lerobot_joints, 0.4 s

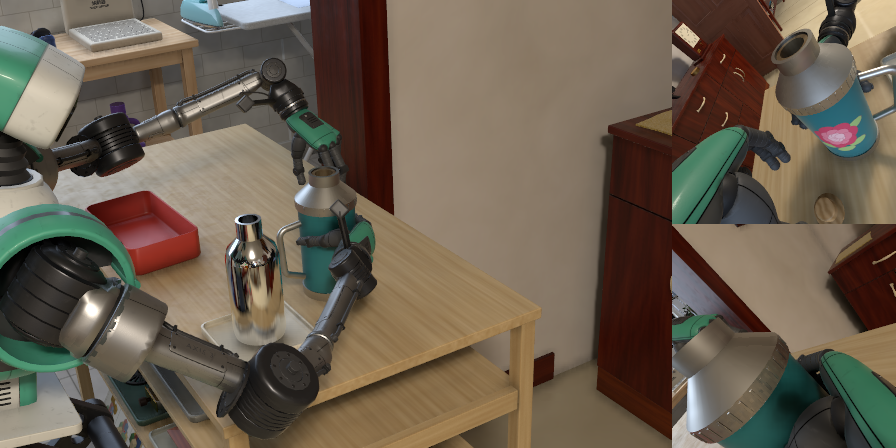R joints 59 22 -60 78 107 -20 25, 602 115 115, -15 97 -21, 99 16 1, 96, tips 16 -10 123, 22 106 124, 5 101 127, -12 101 123, -28 99 105. L joints 85 35 -51 51 93 -85 -57, 654 243 154, 0 -1 -100, -37 93 -1, 63, tips 15 -8 124, 24 -86 126, 7 -85 125, -10 -40 64, -22 -39 58. Torso joints 207. Base. Camera -106 -1211 834, 43 79 -42, 86 -50 -6
{"right_j1.pos": 58.5, "right_j2.pos": 22.0, "right_j3.pos": -59.6, "right_j4.pos": 77.7, "right_j5.pos": 106.6, "right_j6.pos": -20.3, "right_j7.pos": 25.2, "right_grip.pos": 100, "right_thumb_x.pos": 15.9, "right_thumb_y.pos": -10.0, "right_thumb_z.pos": 123.1, "right_index_x.pos": 21.7, "right_index_y.pos": 106.5, "right_index_z.pos": 123.8, "right_middle_x.pos": 4.6, "right_middle_y.pos": 101.4, "right_middle_z.pos": 126.8, "right_ring_x.pos": -11.9, "right_ring_y.pos": 101.3, "right_ring_z.pos": 122.6, "right_little_x.pos": -27.5, "right_little_y.pos": 99.3, "right_little_z.pos": 105.0, "left_j1.pos": 85.4, "left_j2.pos": 34.8, "left_j3.pos": -51.2, "left_j4.pos": 51.3, "left_j5.pos": 92.9, "left_j6.pos": -84.8, "left_j7.pos": -56.6, "left_grip.pos": 66, "left_thumb_x.pos": 14.7, "left_thumb_y.pos": -7.7, "left_thumb_z.pos": 124.0, "left_index_x.pos": 23.8, "left_index_y.pos": -85.8, "left_index_z.pos": 125.5, "left_middle_x.pos": 6.6, "left_middle_y.pos": -85.5, "left_middle_z.pos": 125.1, "left_ring_x.pos": -9.9, "left_ring_y.pos": -40.2, "left_ring_z.pos": 63.8, "left_little_x.pos": -21.5, "left_little_y.pos": -39.0, "left_little_z.pos": 57.8, "t1.pos": 206.7, "forward.pos": 0.0, "left.pos": 0.0, "turn_left.pos": 0.0}

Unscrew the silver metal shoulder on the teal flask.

{"right_j1.pos": 58.5, "right_j2.pos": 21.9, "right_j3.pos": -59.7, "right_j4.pos": 77.5, "right_j5.pos": 106.5, "right_j6.pos": -20.4, "right_j7.pos": 25.2, "right_grip.pos": 87, "right_thumb_x.pos": 13.5, "right_thumb_y.pos": 18.9, "right_thumb_z.pos": 125.1, "right_index_x.pos": 20.4, "right_index_y.pos": 81.9, "right_index_z.pos": 128.8, "right_middle_x.pos": 4.1, "right_middle_y.pos": 87.4, "right_middle_z.pos": 127.1, "right_ring_x.pos": -11.9, "right_ring_y.pos": 93.2, "right_ring_z.pos": 123.7, "right_little_x.pos": -27.8, "right_little_y.pos": 100.0, "right_little_z.pos": 104.6, "left_j1.pos": 98.7, "left_j2.pos": 24.0, "left_j3.pos": -51.0, "left_j4.pos": 33.6, "left_j5.pos": 93.5, "left_j6.pos": -100.3, "left_j7.pos": -71.6, "left_grip.pos": 66, "left_thumb_x.pos": 14.8, "left_thumb_y.pos": -7.7, "left_thumb_z.pos": 124.1, "left_index_x.pos": 23.8, "left_index_y.pos": -86.0, "left_index_z.pos": 125.5, "left_middle_x.pos": 6.7, "left_middle_y.pos": -85.4, "left_middle_z.pos": 125.2, "left_ring_x.pos": -9.9, "left_ring_y.pos": -40.2, "left_ring_z.pos": 66.1, "left_little_x.pos": -21.4, "left_little_y.pos": -39.1, "left_little_z.pos": 58.7, "t1.pos": 206.6, "forward.pos": 0.0, "left.pos": -0.1, "turn_left.pos": 0.0}
